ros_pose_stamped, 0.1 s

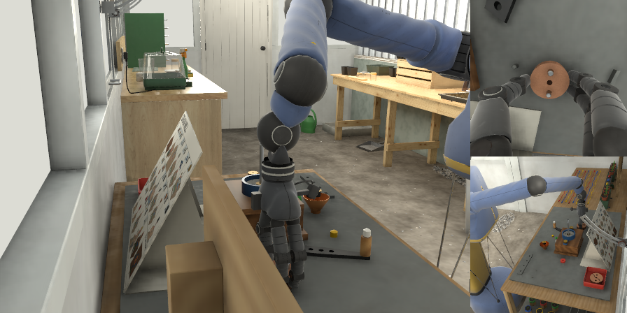R 854 151 45, 0 0 -100, 4 100 0, 69, tips 0 -46 181, 15 46 183, -15 46 182. Base. Camera 1203 888 487, -33 -91 -27, -94 34 -1
pose: {position: {x: 0.8543, y: 0.1512, z: 0.0445}, orientation: {x: -0.019, y: -1.000, z: -0.002, w: 0.001}}
gripper: {position: 0.0689}
thumb: {thumb_x: 0.0000, thumb_y: -0.0455, thumb_z: 0.1812}
index: {index_x: 0.0152, index_y: 0.0457, index_z: 0.1826}
middle: {middle_x: -0.0152, middle_y: 0.0461, middle_z: 0.1823}
base: {forward: 0.0000, left: 0.0000, turn_left: 0.000}

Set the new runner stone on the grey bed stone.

pose: {position: {x: 0.8542, y: 0.1513, z: 0.0465}, orientation: {x: -0.019, y: -1.000, z: -0.002, w: 0.002}}
gripper: {position: 0.0537}
thumb: {thumb_x: 0.0000, thumb_y: -0.0360, thumb_z: 0.1809}
index: {index_x: 0.0152, index_y: 0.0388, index_z: 0.1827}
middle: {middle_x: -0.0152, middle_y: 0.0397, middle_z: 0.1824}
